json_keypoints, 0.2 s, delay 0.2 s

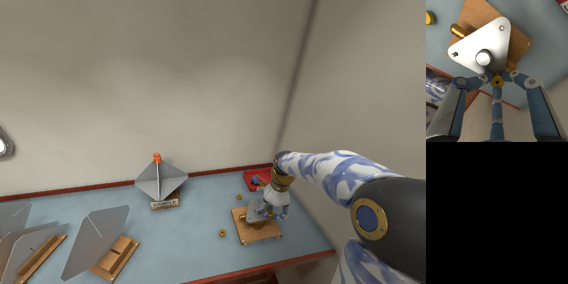R 441 5 101, 0 0 -100, 40 -92 1, 20, tips 0 -17 147, 16 8 146, -15 9 145. Base. Camera 29 166 668, 83 13 -54, 16 -99 0
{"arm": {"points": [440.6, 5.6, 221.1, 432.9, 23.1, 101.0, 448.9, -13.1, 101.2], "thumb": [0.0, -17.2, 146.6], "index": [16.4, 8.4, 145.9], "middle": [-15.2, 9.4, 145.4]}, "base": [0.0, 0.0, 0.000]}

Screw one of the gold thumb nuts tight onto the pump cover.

{"arm": {"points": [439.9, 4.2, 221.9, 446.1, 13.9, 101.8, 434.8, -8.2, 102.0], "thumb": [0.0, -0.1, 137.4], "index": [-3.3, -2.7, 134.0], "middle": [1.0, -1.4, 135.4]}, "base": [0.0, -0.1, 0.000]}
